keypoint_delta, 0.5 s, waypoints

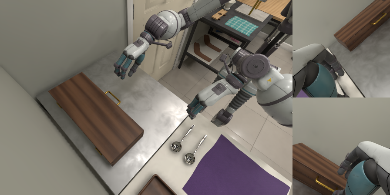R -50 517 469, -34 87 -36, -59 -50 -63, 40, tips 21 28 153, 30 88 155, 5 89 154. L 267 547 314, -6 100 -4, 83 8 55, 50, tips 21 -23 153, 30 -93 155, 6 -94 154. Base. Camera 674, 7 83 55, 100 -8 0

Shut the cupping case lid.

done
